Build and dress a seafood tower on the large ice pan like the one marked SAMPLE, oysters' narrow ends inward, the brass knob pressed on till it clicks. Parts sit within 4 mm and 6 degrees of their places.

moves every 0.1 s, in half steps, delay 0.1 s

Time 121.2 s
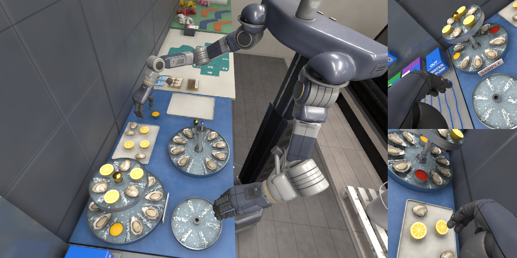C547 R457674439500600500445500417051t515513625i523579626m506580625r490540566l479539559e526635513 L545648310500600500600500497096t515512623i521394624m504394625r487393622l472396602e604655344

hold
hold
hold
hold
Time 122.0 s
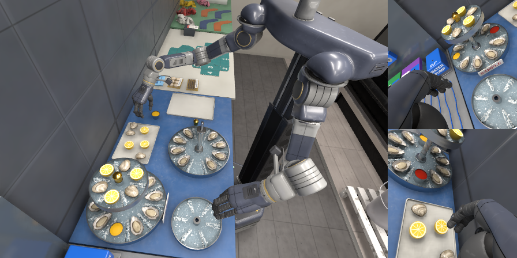C547 R456675439500600500445500417051t515513625i523579626m506580625r490540566l479539559e525636513 L545649311500600500600500497096t515512623i521394624m504394625r487393622l472396602e603655344

R502544500e498542498 L502546500e500542502
R502550500e501546496 L502550500e501546506
R502546500e501544496 L502546500e501542504
R502540500e498538498 L502540500e500540500
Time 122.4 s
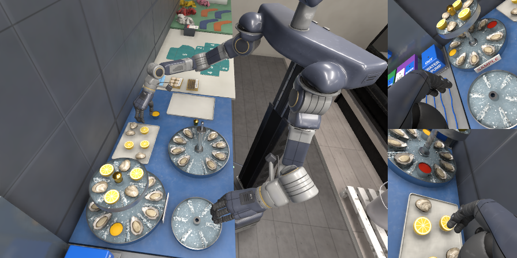C547 R456685439500600500445500417051t515513625i523579626m506580625r490540566l479539559e526645513 L545659311500600500600500497096t515512623i521394624m504394625r487393622l472396602e604664345

R502536502e496536499 L502536502e498538498
R502538502e498538500 L502538502e498540500
R502538500e498540498 L502538500e498540500
R502538500e498540498 L502538500e498538498
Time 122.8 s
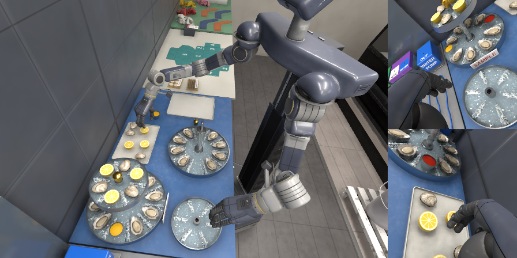C547 R456694439500600500445500417051t515513625i523579626m506580625r490540566l479539559e526654513 L545668311500600500600500497096t515512623i521394624m504394625r487393622l472396602e604673345

R502536500e496538499 L502536500e499538496
R502530500e496536501 L502530500e498536491
R502518500e494528501 L502520502e498528489
hold
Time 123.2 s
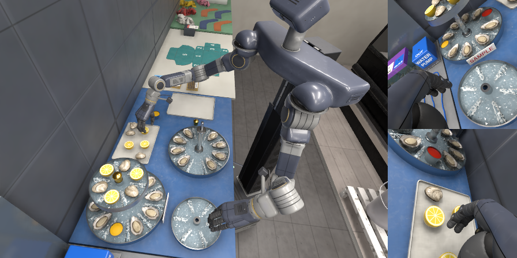C547 R456702439500600500445500417051t515513625i523579626m506580625r490540566l479539559e526663513 L545676311500600500600500497096t515512623i521394624m504394625r487393622l472396602e604682344

hold
hold
R502502502
L502500500
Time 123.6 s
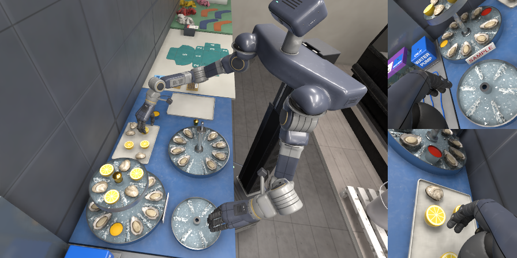C547 R456703439500600500445500417051t515513625i523579626m506580625r490540566l479539559e525664513 L545677311500600500600500497096t515512623i521394624m504394625r487393622l472396602e603684344

R501500504
R503498513500504500500
R505494526500510500500t500494500i500506500m500506500
R507494546500518500500i500507500
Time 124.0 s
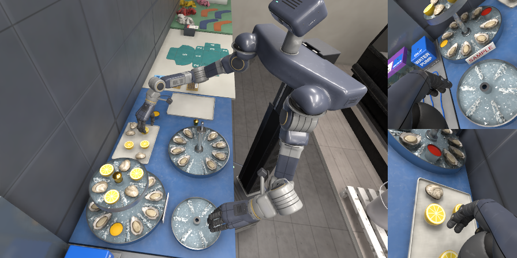C547 R456703441500600500444500417051t515513625i523579626m506580625r490540566l479539559e526664514 L545677311500600500600500497096t515512623i521394624m504394625r487393622l472396602e604684344

R509494567500526500500m500505500
R511494586500534500500
R511496596500538500500e557516532
R511502598500538500500e558514526
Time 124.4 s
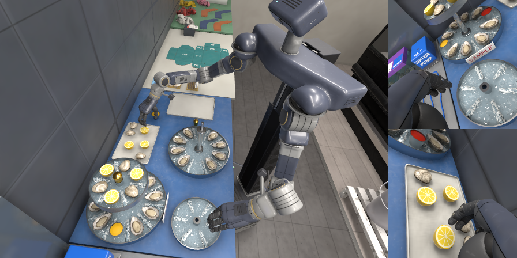C547 R457702455500600500429500430063t515508625i523586626m506586625r490540566l479539559e535668519 L545677311500600500600500497096t515512623i521394624m504394625r487393622l472396602e604684344

R511508594500536500500e556516515
R510512582500532500500
R507512565502524498500
R505508544502516498500
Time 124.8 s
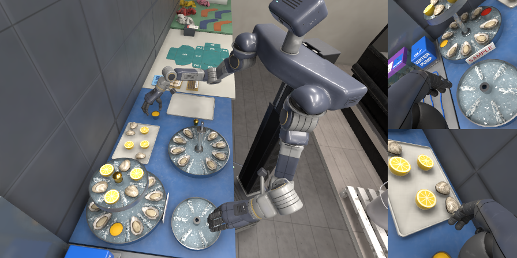C547 R460703475499600499412499452063t515508625i523586626m506586625r490540566l479539559e549672523 L545677311500600500600500497096t515512623i521394624m504394625r487393622l472396602e603684344

R505504526500510500500
hold
R502500502
hold
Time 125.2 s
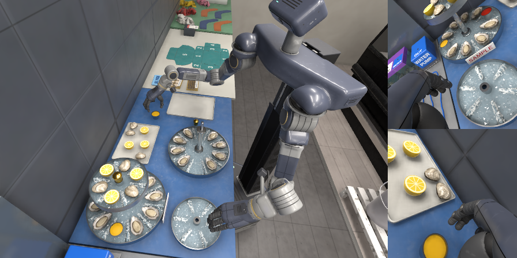C547 R460705482500600500408500460063t515508625i523586626m506586625r490540566l479539559e552673523 L545677311500600500600500497096t515512623i521394624m504394625r487393622l472396602e603684344

hold
R502520498
R505540497
R505542497
R502536500e507508493
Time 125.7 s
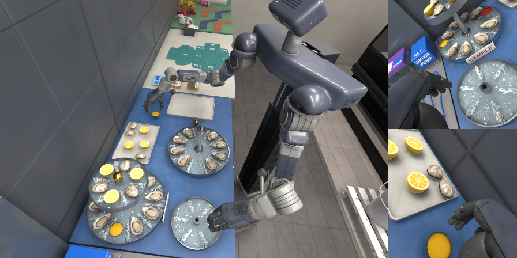C547 R460709481500600500409500459063t515508625i523586626m506586625r490540566l479539559e554675522 L545677311500600500600500497096t515512623i521394624m504394625r487393622l472396602e603684344

R502526500
R502516500t500505500i500497500m500496500
R502508500i500496500m500495500
R500504500t500505500i500496500m500495500
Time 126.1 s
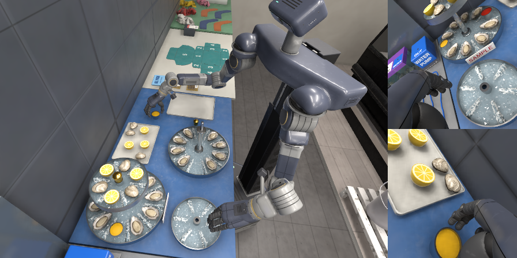C547 R461716481500600500409500459062t515509625i523586626m506585625r490540566l479539559e555677521 L545677311500600500600500497096t515512623i521394624m504394625r487393622l472396602e603684344

Rt500504500i500496500m500495500
R502500500t500504500i500496500m500495500
R502500500t500504500i500495500m500495500
R502502500t500504500i500495500m500495500
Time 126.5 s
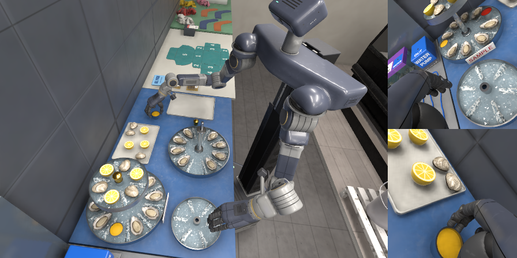C547 R460716481500600500409500459049t515515625i523580626m506578626r490540566l479539559e555677520 L545677311500600500600500497096t515512623i521394624m504394625r487393622l472396602e603684344

Rt500504500i500494500m500495500
R502502500t500499500i500494500m500500499
Rt500503499i500499499m500498499
Rt500510499i500498499m500496499r500500498l500500499
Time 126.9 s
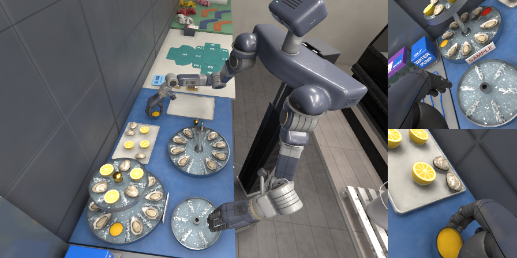C547 R460717481500600500409500459044t515516625i524575626m506575625r490540566l479539559e555677520 L545677311500600500600500497096t515512623i521394624m504394625r487393622l472396602e603684344

Rt501516498i500495499m500493499r500500497l500500497
Ri499493499
R502498500t501515497i499492499m500492498r500500497l501500497
R502490500r500500497
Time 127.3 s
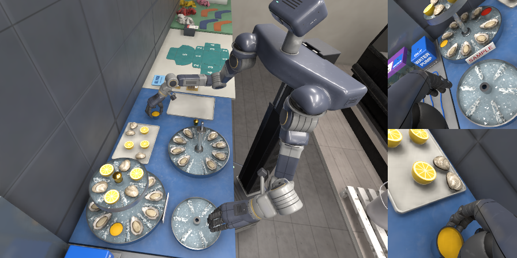C547 R460717481500600500409500459041t515518624i524575625m506574625r490540563l479540557e556677520 L545677311500600500600500497096t515512623i521394624m504394625r487393622l472396602e603684344

R502480500r500500497l500500498
R503466496r500500497l500500498
R507454493500494500500
R516450481500482500500r500501497l500501498
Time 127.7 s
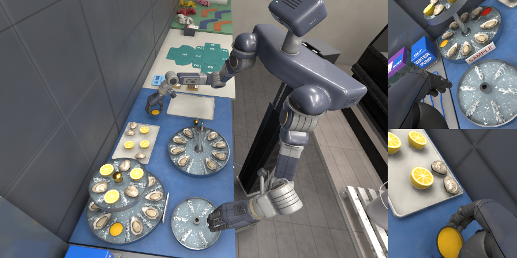C547 R461713481500600500409500459041t515518624i524575625m507574625r491540560l479540554e555676521 L545677311500600500600500497096t515512623i521394624m504394625r487393622l472396602e603684344

R526454464500470500500
R536464444500456500500e482478517
R547476430500446500500r499501499l500501499e479480514
R552482425500440500500e474484509
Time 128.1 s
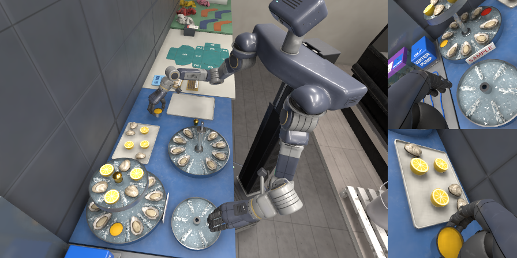C547 R467703471500600500424500436041t515518624i524575625m507574625r491541557l479541552e552672524 L545677311500600500600500497096t515512623i521394624m504394625r487393622l472396602e603684344

R552484423500438500500e467484503
R550486423500438500500r500501499l500501499
R552488423500438498500
R552488423498438498500
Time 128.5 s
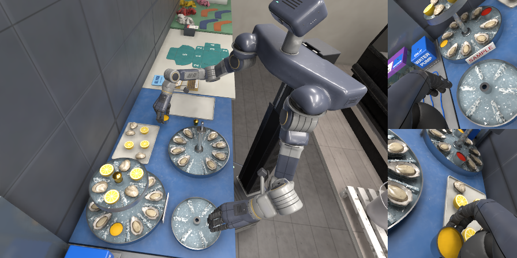C547 R478700453500600501462501408041t515518624i524575625m507574625r490542556l478542551e545669525 L545677311500600500600500497096t515512623i521394624m504394625r487393622l472396602e603684343

R552490423498438500500
R552492423500438500500e440480472
R552494423500438500500e434476464
R552496423498438500500
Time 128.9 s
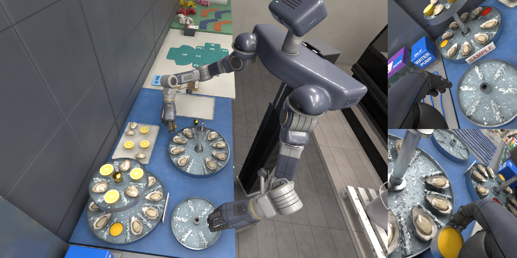C547 R490698436500600501510501400041t515518624i524575625m507574625r490542556l478542551e533665520 L545677311500600500600500497096t515512623i521394624m504394625r487393622l472396602e603684344

R552498423498438500500
R552500423500438500500
R552500423500438500500
R552500423500438500500e442474413
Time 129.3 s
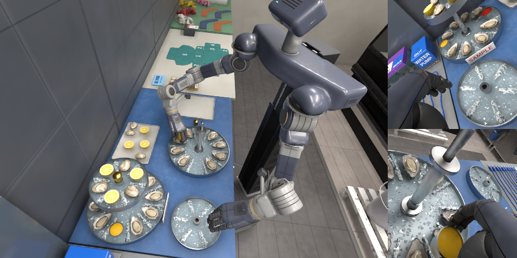C547 R501698418500600501556501417041t515518624i524575625m507574625r490542556l478542551e519661507 L545677311500600500600500497096t515512623i521394624m504394625r487393622l472396602e603684344

R552500423498438500500e448470404
R552502423498438500500
R552502423500438500500
R549506428500442500500
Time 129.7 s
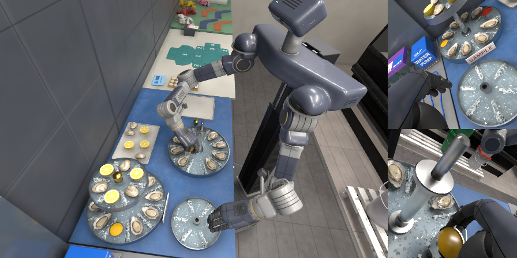C547 R513699401500600500588500453041t515518624i524575625m507574625r490542556l478542551e508655486 L545677311500600500600500497096t515512623i521394624m504394625r487393622l472396602e603684344

R543508437498450500500
R534506454498462500500
R522504472498476500500e501482445
R511502488500488500500
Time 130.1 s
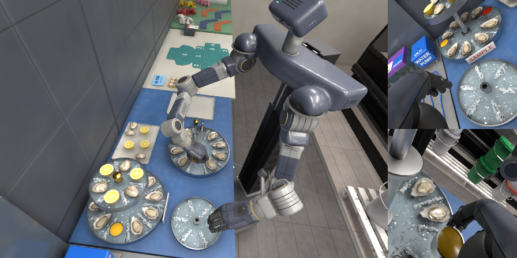C547 R520700389500600500599500484041t515518624i524575625m507574625r490542556l478542551e506651464 L545677311500600500600500497096t515512623i521394624m504394625r487393622l472396602e604684344

hold
Rm499491498r500501500
hold
hold
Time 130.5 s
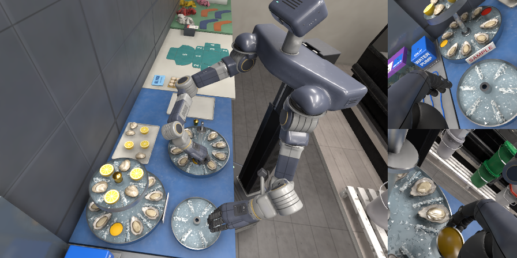C547 R522701387500600501599500489041t515518624i524575625m506574625r490543556l478542551e506649460 L545677311500600500600500497096t515512623i521394624m504394625r487393622l472396602e604684344

hold
R505524505
R509548508
R507548507
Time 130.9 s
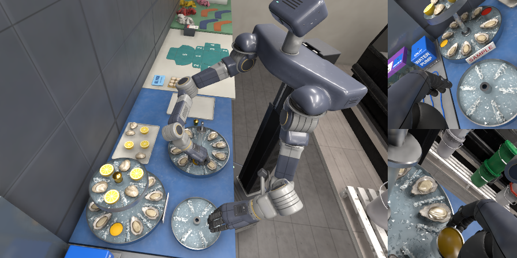C547 R522704387500600501599500489041t515518624i524574625m506573625r490543556l478542551e507650461 L545677311500600500600500497096t515512623i521394624m504394625r487393622l472396602e604684344

R504534503498500502500 L502498502
R502522502
R500514502t501511498i499495499m500494498
R502506502t500504500i500498500m500498500
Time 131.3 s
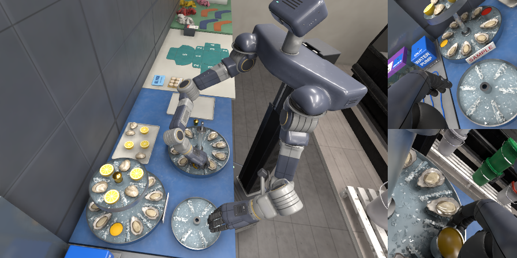C547 R523712387500600500599500489041t515518624i524574625m506573625r490543556l478542551e509654461 L545677311500600500600500497096t515512623i521394624m504394625r487393622l472396602e604684344

R502502502t500499500i500501500m500501500
Rt500498500i500502500m500502500
Rt500497500i500504500m500503500
Rt500497500i500504500m500504500
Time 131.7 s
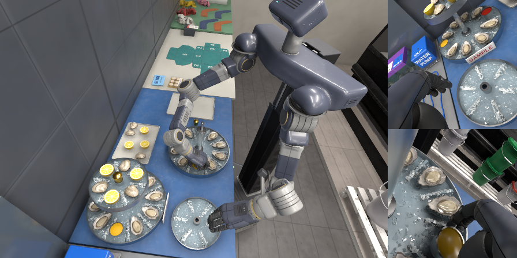C547 R523713387500600500599500489045t515515624i523576625m506575625r490543556l478542551e509655461 L545677311500600500600500497096t515512623i521394624m504394625r487393622l472396602e604684344

Rt500495500i500506500m500508500r500498503l501498503
Rr500497504l501497504
Ri500503500r500500505l500499503
Rr500499503l500499502
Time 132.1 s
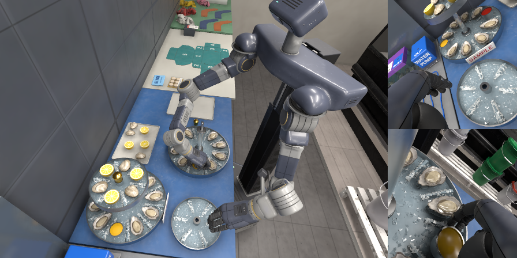C547 R523712387500600500599500489057t515510624i524582625m506583625r490541559l479540554e509655461 L545677311500600500600500497096t515512623i521394624m504394625r487393622l472396602e604684344

Rr500500502l500500502 Lr500502500
Rr500500502 Li501500500m501500500r500520501l501508504
Rr500500502l500500502 Li502500500r501551487l503537506
Rr500500502 Li502500500m502500500r502561457l507560486
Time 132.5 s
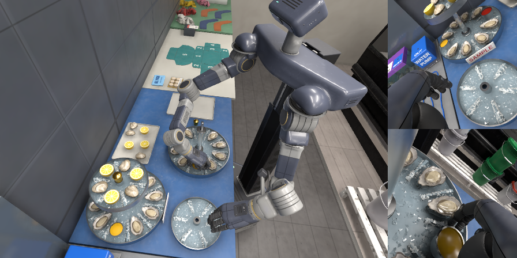C547 R523712387500600500599500489058t515510624i524583625m506583625r490541563l478540556e509655461 L545677311500600500600500497096t515512623i522395624m505394625r488408622l473402605e604684344

Rr500500502l500500502 Lr502539448l506551460
Rr500500502 Lr502513465l507523456
Lr501501486l501504475
Rr500499501l501500501 Lr500500495l500500492
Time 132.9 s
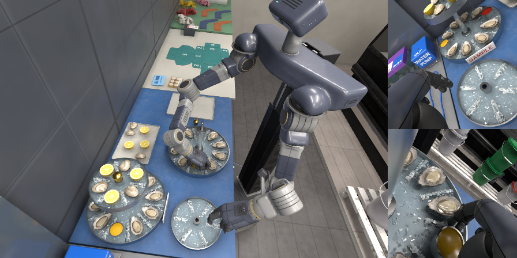C547 R523712387500600500599500489058t515510624i524583625m506583625r490541565l478540558e509655461 L545677311500600500600500497096t515512623i523394624m506394625r490460570l479462566e604684344

R502498502 L499500504l500500498
R502492502 L494506507l500500498
R502482502l500499501 L485516511500502500500t500496501i500507501m500504500l500500497
R501466504 L467530520500504500500t500488501i500515501m500512500
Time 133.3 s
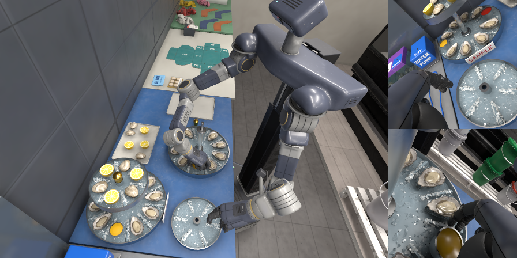C547 R523711387500600500599500489058t515510624i524583625m506583625r490540566l479540559e509655461 L544678311500600500600500497096t515512623i523395624m506394625r490460567l479461562e603684344

R498450508500504500500e486480509 L453546529500506500500i501514500m500512500
R494436519500510500500e483478525 L444562534500506500500t500487500i501511500m500512500
R491426533500518500500e483484543 L438570536498506500500t500488500i500512500m500512500
R486422546500528500500e483486562 L442570535498506500500t500487500i500513500m500512500
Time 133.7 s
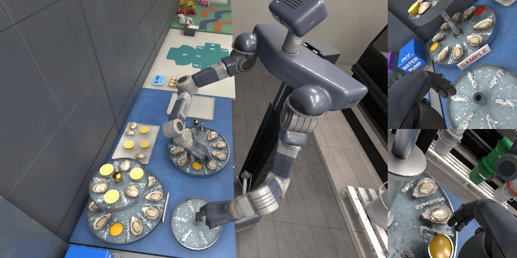C547 R522699390500600500599500483058t515510624i524583625m506583625r490540566l479539560e506651464 L532690317500600500600500493071t515497624i524413625m506409625r490460566l479461560e602687350

R482420558500534500500 L451564531500506502500t500487500i500506500m500512500
R479420563500536498500 L463548523t500496500i500505500m500505500
R479420565500538498500 L476530516t500497500m500505500
R479420565500540500500e501482578 L490514508t500502500i500501500m500501500
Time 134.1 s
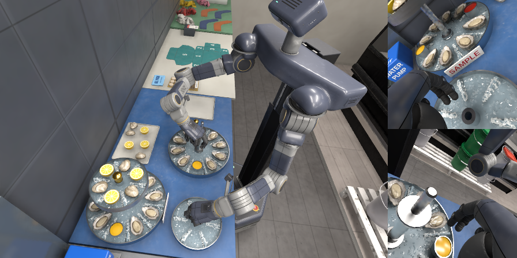C547 R517681402500600500591500458058t515510624i524583625m506583625r490540566l479539560e504649481 L522703323500600500599500489047t515485624i524424625m506421625r490460566l479461560e602689356

R479424565502542500500e505478577 Lt500488498i499505499m500507498r500500499l500499499
R478434569502544498500e513484578 Lt500497500i500501500m500502500l500499500
R477448575500546500500 Lt500489498i500506499m500506499l500500499
R473468582500550500500 Lt500503501i500498501m500498501l501500500
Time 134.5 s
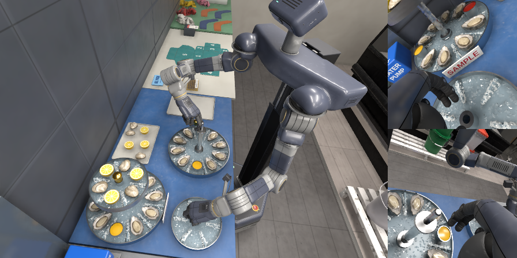C547 R512666418500600500572500430058t515510624i524583625m506583625r490540566l479539560e505645499 L521704324500600500599500489038t515479624i523427625m506426625r490460566l479461559e602689357

R470490588500554498500 Lr500500501
R469508592500558498500e569524590 Ll500500501
R466518595502560500500e581526584 Li500499500
R466520597502560500500e590530571 L502500500500502500500
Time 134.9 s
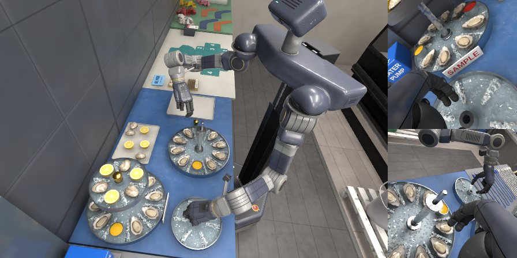C547 R506664435500600500541499409058t515510624i524583625m506583625r490540566l479539560e518649519 L521704324500600500599500490041t515481624i523425626m506425625r490460566l479461559e602689357

R468520596500560500500e592530558
R468522596500560500500e591528545
R466522597502560500500e587526534
R466520597502560500500e581524523
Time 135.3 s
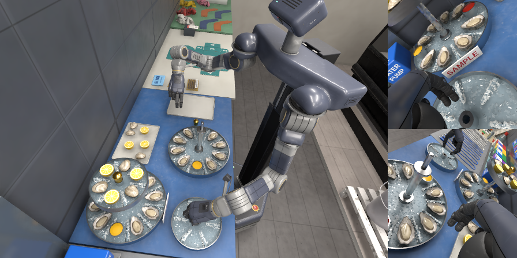C547 R497670459500600499489499401058t515510624i524583625m506583625r490540566l479539560e539656533 L521704324500600500599500489041t515481625i523425626m506425625r490460566l478461560e601689357

R466520595502560500500e575522513
R466520595502560500500e568520508
R469520594500558500500e559518502
R471518584500552502500e547514499
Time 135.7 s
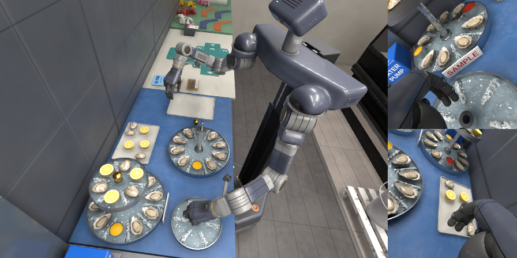C547 R490674478500600500450500413058t515510624i524583625m506583625r490540566l479539560e556662536 L521704324500600500599500489041t515481625i523425626m506425625r490460566l478461560e601689357

R475516571502544500500
R484510550502532500500
R492504529502520500500
R497500514
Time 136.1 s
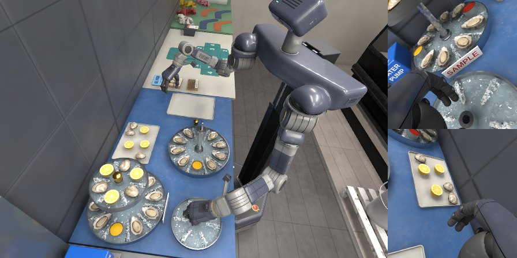C547 R484677494500600499424500435058t515510624i524583625m506583625r490540566l479539560e564664536 L521704324500600500599500489041t515481625i523425626m506425625r490460566l478461560e601689357

hold
R502500498500500502500
R502500498
hold
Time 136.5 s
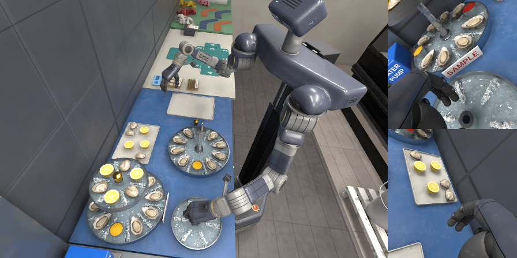C547 R483678496500600500421500438058t515510624i524583625m506583625r490540566l479539560e565665535 L521704324500600500599500489041t515481625i523425626m506425625r490460566l478461560e601689357

hold
hold
R502498498
hold
R502498498
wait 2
L500496508500502500500
L498494522500504500500t500504500i500496500m500497500
L493490544500508500500t500507500i500493500m500493500
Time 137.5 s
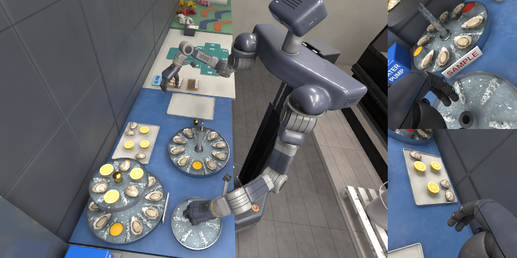C547 R483678495500600500422500438058t515510624i524583625m506583625r490540566l479539560e565665535 L521704324500600500599500488041t515481625i523425626m506425625r490460566l478461560e601689357

L490486561500514500500
L486482579500518500500
L486482591500520500500
L485484595500522500500t500501500
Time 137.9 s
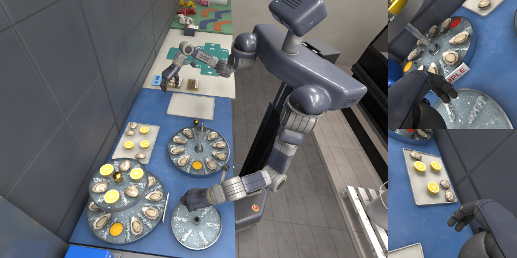C547 R483678495500600500422500438058t515510624i524583625m506583625r490540566l479539560e565665535 L519701337500600500598500479055t515488625i523419626m506418625r490460566l478461560e601690359

L485488595500522500500
L484492597500522500500
L484496597502522500500
L484498597502522500500
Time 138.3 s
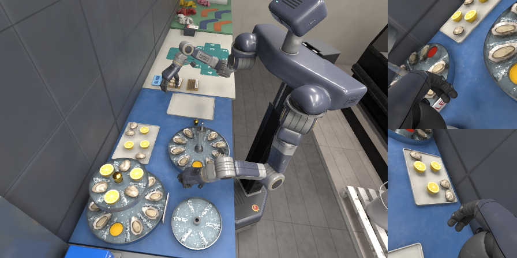C547 R483678495500600500422500438058t515510624i524583625m506583625r490540566l479539560e565665535 L515699356501600499593499464056t515489625i523418626m506418625r490460566l478461560e599690361

L484502597502522500500e486496491
L483506594500522502500
L483510593500520502500
L487510583502518500500
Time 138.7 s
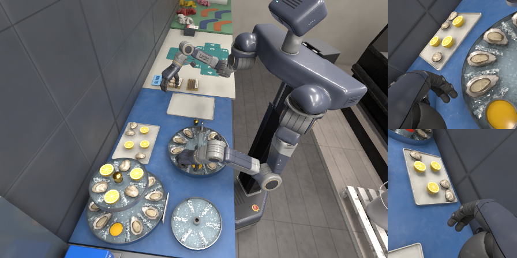C547 R483678495500600500422500438058t515510624i524583625m506583625r490540566l479539560e565665535 L511699381500600499585499447056t515489625i523418626m506418625r490460566l478461560e595689360

L490508567502516500500
L495506546502510500500
L499504526502506500500
L500500510
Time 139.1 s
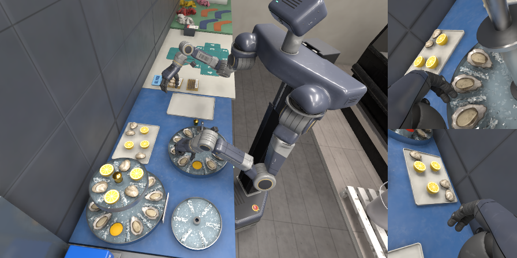C547 R483678496500600500422500438058t515510624i524583625m506583625r490540566l479539560e565665535 L508702396501600500578499438056t515489625i523418626m506418625r490460567l478461560e590688359

hold
L502500498500500502500
L502500498
hold
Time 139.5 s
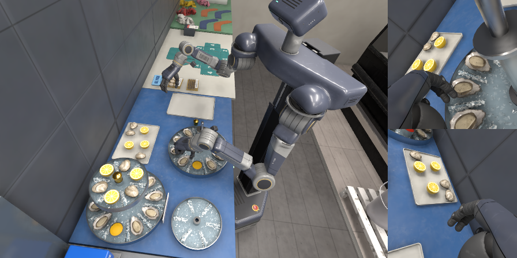C547 R483678495500600500422500438058t515510624i524583625m506583625r490540566l479539560e565665535 L508702398500600500577500437056t515489625i523418626m506418625r490460567l478461560e590688359

L500498498
L493498486500506500500
L484498476500510500500
L488498481
